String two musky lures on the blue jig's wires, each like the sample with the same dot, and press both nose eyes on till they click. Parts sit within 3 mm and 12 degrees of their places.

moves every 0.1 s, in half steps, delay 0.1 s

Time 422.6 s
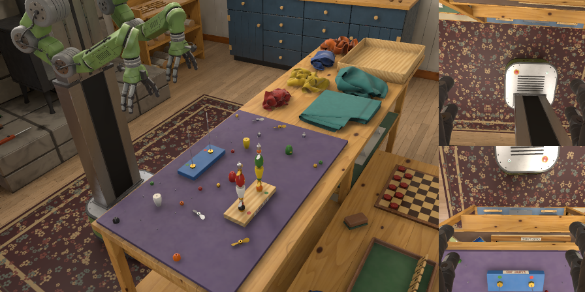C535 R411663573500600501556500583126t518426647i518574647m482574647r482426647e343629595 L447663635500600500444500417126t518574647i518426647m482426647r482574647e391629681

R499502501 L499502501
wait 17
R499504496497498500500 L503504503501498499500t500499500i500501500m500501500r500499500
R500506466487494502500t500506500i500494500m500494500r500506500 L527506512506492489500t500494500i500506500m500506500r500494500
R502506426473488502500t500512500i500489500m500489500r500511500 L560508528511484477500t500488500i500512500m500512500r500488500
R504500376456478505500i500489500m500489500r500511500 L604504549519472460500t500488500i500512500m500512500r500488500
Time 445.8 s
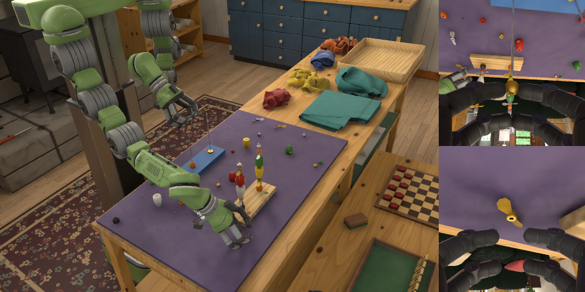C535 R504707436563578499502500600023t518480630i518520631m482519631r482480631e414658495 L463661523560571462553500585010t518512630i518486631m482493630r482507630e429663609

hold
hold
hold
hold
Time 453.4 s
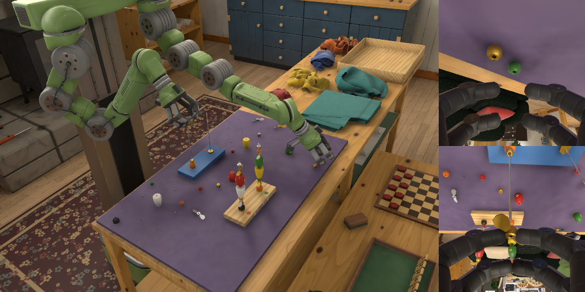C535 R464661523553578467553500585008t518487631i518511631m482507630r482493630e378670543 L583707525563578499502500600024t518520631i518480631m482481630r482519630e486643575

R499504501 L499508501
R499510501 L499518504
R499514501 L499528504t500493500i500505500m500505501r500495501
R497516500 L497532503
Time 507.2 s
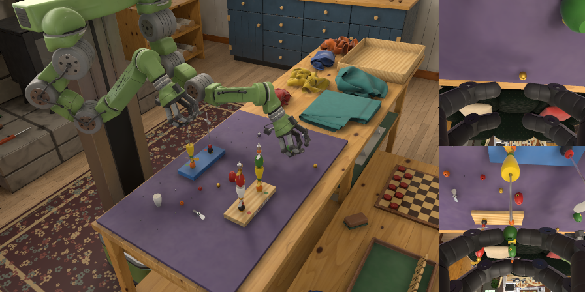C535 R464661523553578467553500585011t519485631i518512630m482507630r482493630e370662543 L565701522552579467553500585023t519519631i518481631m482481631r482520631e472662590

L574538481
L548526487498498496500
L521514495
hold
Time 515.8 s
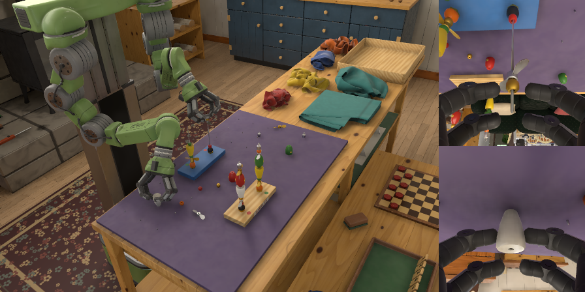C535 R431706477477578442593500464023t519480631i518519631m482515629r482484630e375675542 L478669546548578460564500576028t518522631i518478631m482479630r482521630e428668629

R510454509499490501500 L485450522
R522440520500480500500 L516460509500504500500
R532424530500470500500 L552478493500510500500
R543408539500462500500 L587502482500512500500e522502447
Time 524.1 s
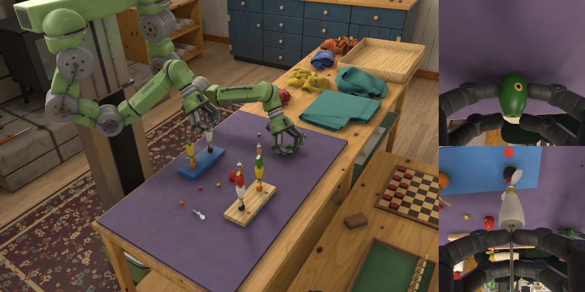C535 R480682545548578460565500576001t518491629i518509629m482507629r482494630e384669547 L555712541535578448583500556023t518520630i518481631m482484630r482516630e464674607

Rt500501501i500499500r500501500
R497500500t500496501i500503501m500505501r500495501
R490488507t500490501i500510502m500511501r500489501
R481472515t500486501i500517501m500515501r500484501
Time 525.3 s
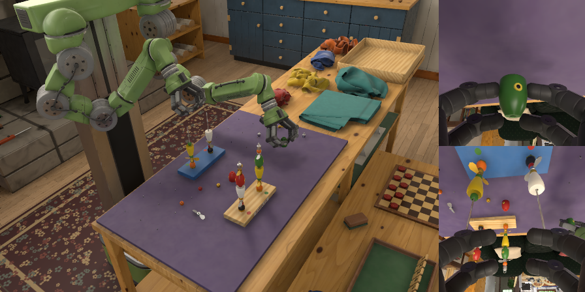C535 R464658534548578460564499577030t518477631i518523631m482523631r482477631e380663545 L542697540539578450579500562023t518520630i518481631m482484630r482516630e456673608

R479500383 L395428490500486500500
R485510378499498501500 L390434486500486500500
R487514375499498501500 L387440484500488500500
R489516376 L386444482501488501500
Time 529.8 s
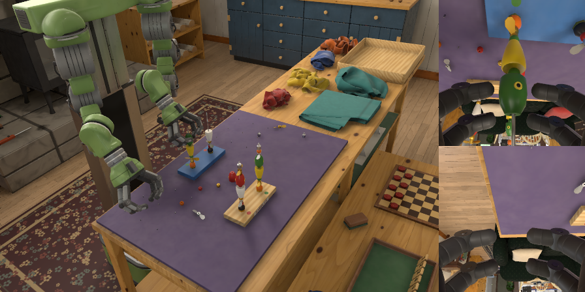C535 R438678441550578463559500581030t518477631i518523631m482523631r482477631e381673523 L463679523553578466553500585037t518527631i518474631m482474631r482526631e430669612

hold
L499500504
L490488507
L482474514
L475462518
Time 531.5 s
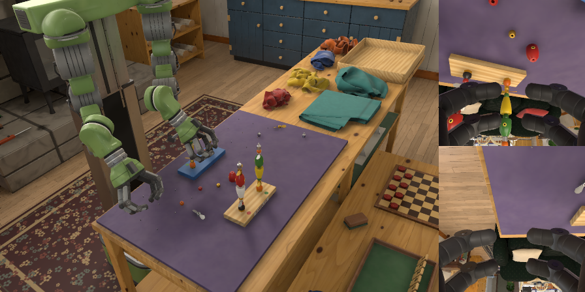C535 R438678441550578463559500581030t518477631i518523631m482523631r482477631e381673524 L479687501561578484527499596023t518520630i518481630m482481630r482519631e434662585

L462616482
L470592489
L478564494
L487534496
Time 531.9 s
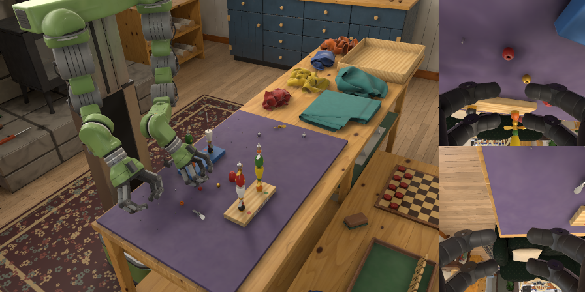C535 R438678441550578463559500581030t518477631i518523631m482523631r482477631e381673524 L472706497561577483528499596023t518520630i518481630m482480630r482519631e432667585

L494514500
hold
hold
L499514504
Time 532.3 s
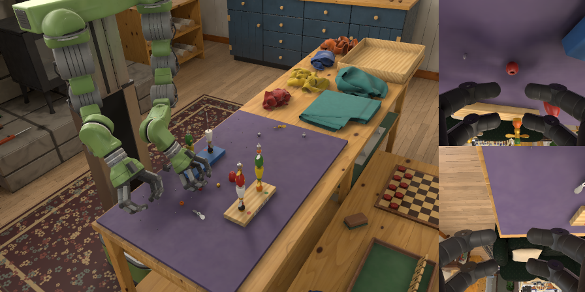C535 R438678441550578463559500581030t518477631i518523631m482523631r482477631e381673524 L472707497561577482528500596023t518520630i518481630m482480630r482519631e431667585

L499526504t500497500i500503500m500502500r500497499
L497532503t500495500i500505500m500504500r500495499
L499528501m500504500
L500520503t500496500i500505500m500504500r500495500
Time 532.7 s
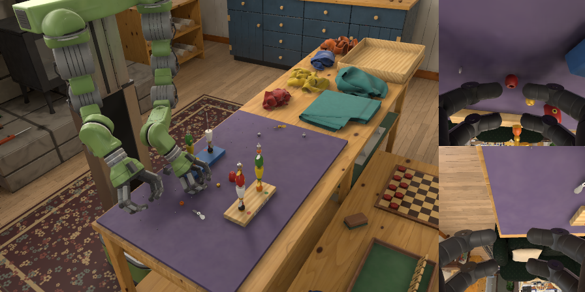C535 R438678441550578463559500581030t518477631i518523631m482523631r482477631e381673523 L472713497561577482528500596015t518515630i518485630m482484630r482515630e431669586

Li500505500m500504500r500496500
L500504503t500497501m500504501r500496501
Li500505500m500504500r500495500
Lt500502500i500499500m500505500r500495500
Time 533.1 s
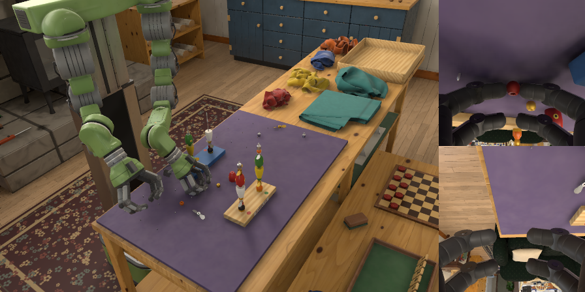C535 R438678441550578463559500581030t518477631i518523631m482523631r482477631e381673524 L472713497561578482528500596010t518514631i518487631m482488631r482510631e431669586

Lm500505500r500495500
Lm500505500r500495500
Lm500505500r500496500
Lt500499500i500501500m500501499r500499499
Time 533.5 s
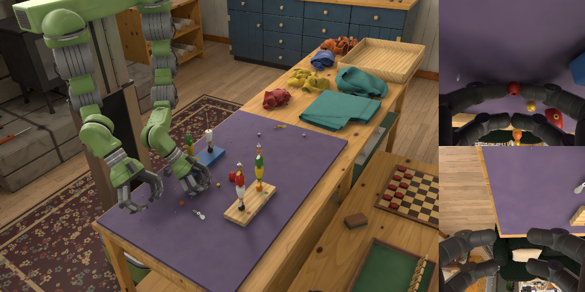C535 R438678441550578463559500581030t518477631i518523631m482523631r482477631e381673523 L472713497561578482528500596012t518515630i518487630m482493631r482506631e431669586

Lm500501499
L500500503t500498500i500502499m500501498r500498498
L500486503i500503500
L502466504t500498500e501494496
L507440504500504500500e504490498
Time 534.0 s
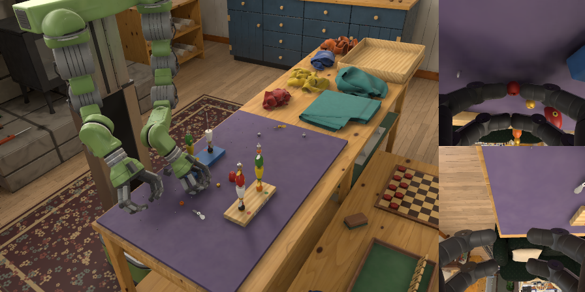C535 R438678441550578463559500581030t518477631i518523631m482523631r482477631e381673523 L472710497561577482528500596010t518514630i518488630m482492630r482506630e431668586

L514422508500508500500i500502499m500502500e507486501
L522402512500512500500
L526392521500516500500
L524388536500520500500
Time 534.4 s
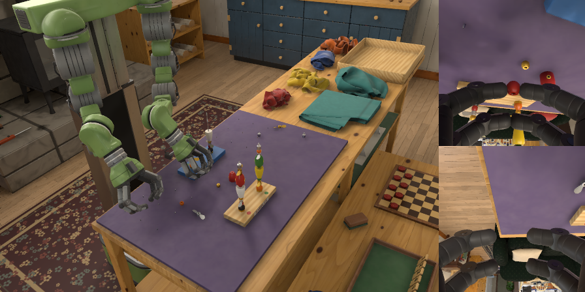C535 R438678441550578463559500581030t518477631i518523631m482523631r482477631e381673523 L477687500558578476538500592010t518514630i518488630m482493631r482506630e433665588

L519394556500522500500
L513404574501524499500
L509414587501526499500
L506430600500522500500
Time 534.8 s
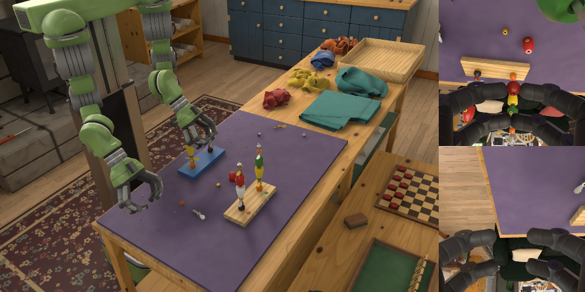C535 R438678441551578463559500581030t518477631i518523631m482523631r482477631e381673523 L479667516553577465555500584010t518514630i518488630m482493631r482506630e434663599

L503444609500518500500
L501460612503514500500e490498573
L501472609503512500500e487500570
Re503496494 L500486589503508500500e488502557
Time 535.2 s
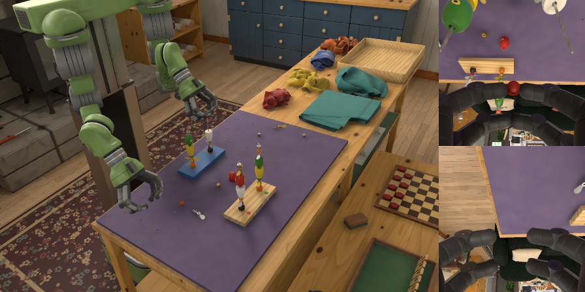C535 R438678441551578463559500581030t518477631i518523631m482523631r482477631e381673523 L479658538549577460563500577010t518514630i518488630m482493631r482506630e432664615

L499498564501504501500
L499514537501502501500
L499524518
L500520508
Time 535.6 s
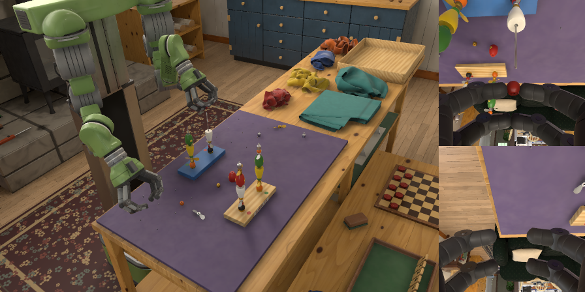C535 R438678441550578463559500581030t518477631i518523631m482523631r482477631e381673523 L479660544548578459565500576010t518514630i518488630m482493631r482506630e430666623

L500510503
hold
hold
L499510501
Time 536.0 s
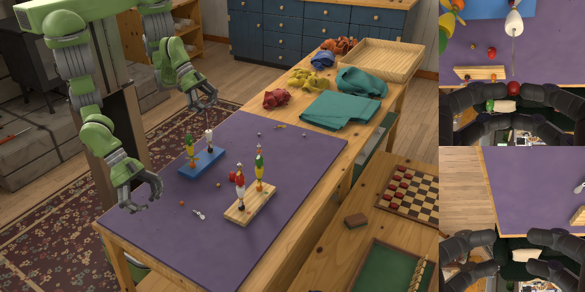C535 R438678441550578463559500581030t518477631i518523631m482523631r482477631e381673523 L479661545548578459565500576010t518514630i518488630m482493631r482506630e430666623

L499518501
L499522501
R500502503t500503500i500497500m500497500r500503500 L499524501
R510512509t500503499i500497499m500497499r500503499 L499532501
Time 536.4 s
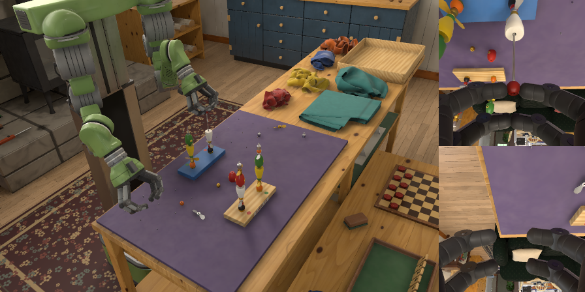C535 R438678441550578463559500581029t518478631i518523631m482522631r482477631e381673523 L479665544548578459565500576010t518514630i518488630m482493631r482506630e430668625

R525524520500498500500 L499546504
R543538534500496500500t500500499 L499564504
R556550543t500500499i500498500m500499500r500502500 L500574503m500501499
R563556547499496499500t500501500m500499500 L499566501t500499500i500501500r500499500
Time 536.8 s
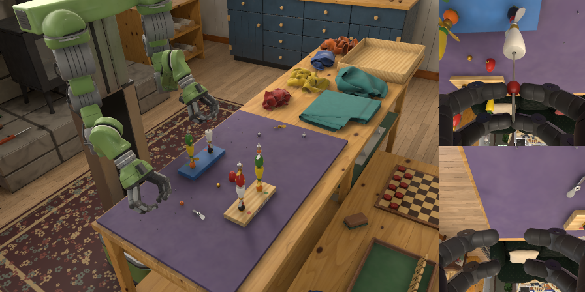C535 R446685447551578464558500582024t518480630i518520630m482520630r482480630e381676528 L479677544548578459565500576010t518514630i518488630m482493631r482506630e428672630

R566558549500494497500t500501500i500499500r500501500 L499548501t500501500i500499500m500499500r500501500
R566558550501492499500t500500501i500499500r500501500 L499526501t500502500i500498500r500502500
R564558548500494500500t500500501i500501501m500500501r500500501 Lt500502500i500498500m500498500r500502500
R563558547500494500500 Lt500503500i500497500m500497500r500503500
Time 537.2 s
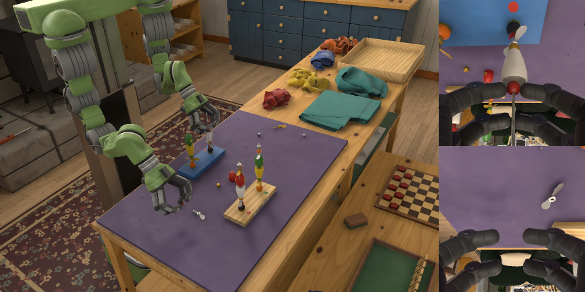C535 R460697457552578466554500584023t518480630i518519630m482519630r482481630e381680532 L479683544548578459565500576013t518516631i518486631m482492631r482508630e427674633

R561556545 Lt500505500i500494500m500490500r500509500
R548544536499496499500 Lm500490500r500511500
R532530527 Lt500502500
R515516514
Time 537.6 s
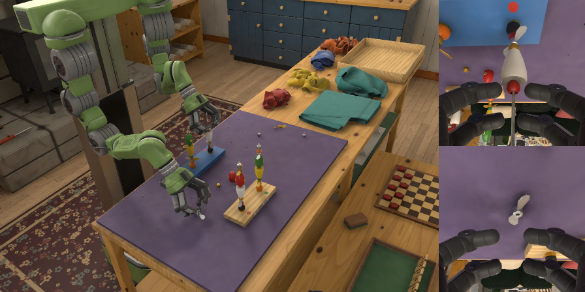C535 R471706465553578467552501585023t518481631i518520631m482519631r482481631e382682534 L479683545548578459565500576023t518520631i518481631m482482630r482517630e427674633

Lm500498500
R499502501
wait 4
R499500499
hold
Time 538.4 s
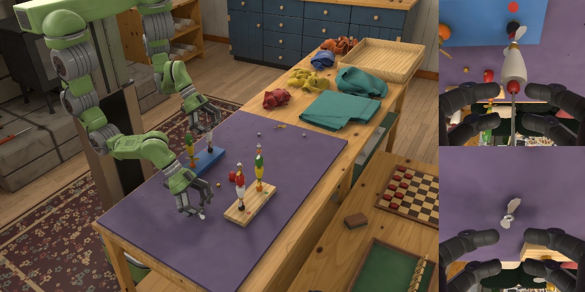C535 R472707465554578467552500586023t518481631i518520631m482519631r482481631e382682534 L479683545548578459565500576024t518520631i518480631m482480631r482519630e427674633

hold
hold
R499514499 L489486509
R499526499t500503500i500497500m500497500r500503500 L481470518
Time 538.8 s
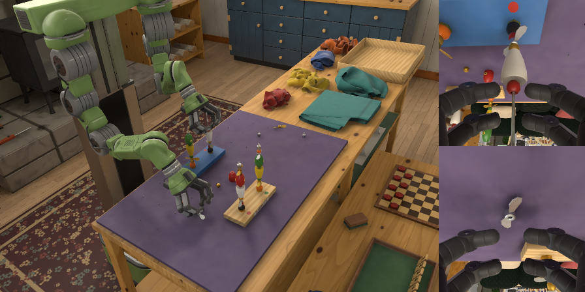C535 R472708465554578467552500586023t518481631i518520631m482519631r482481631e382682534 L478682545548578459565500576024t518520631i518480631m482480631r482519630e427674633

R499530499t500505500i500494500m500495500r500506500 L477462522
R499528499m500495500 L480460519
R499518499t500504500i500494500m500495500r500506500 L492468512
Rt500503500i500494500m500495500r500506500 L508482500500498500500
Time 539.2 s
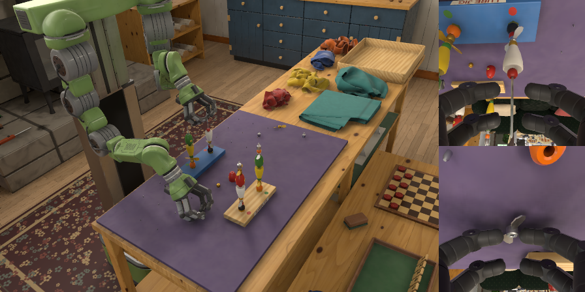C535 R472713464554578467552500586013t518485631i518514631m482515631r482486631e382683535 L475674549548578459565500576024t518520631i518480631m482480631r482519630e427671635

Rt500503500m500495500r500506500 L531496487500496500500
Rt500503500i500494500m500495500r500506500 L547502475500494500500
Rt500498500i500500499m500495500r500506500 L565510465500494500500
Rm500495499r500505499 L579514458500494500500
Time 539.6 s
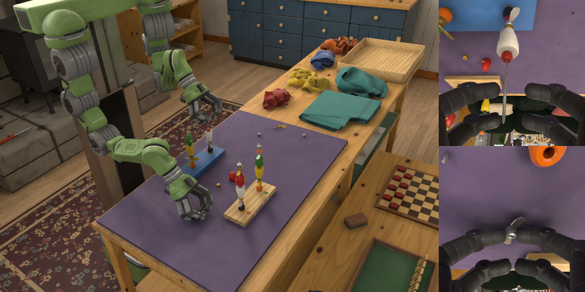C535 R471713464554578467552500585008t518487631i518512631m482509631r482493631e382683535 L484674544549578461562500579024t518520631i518480631m482480631r482519630e429671626

Rt500501499i500497499m500499499r500502499 L592514465499492499500
Rt500503499i500496499m500499498r500501498 L598508476500492497500
Re501496499 L600500494500492497500e544498446
Rm500498499 L601492511499490499500
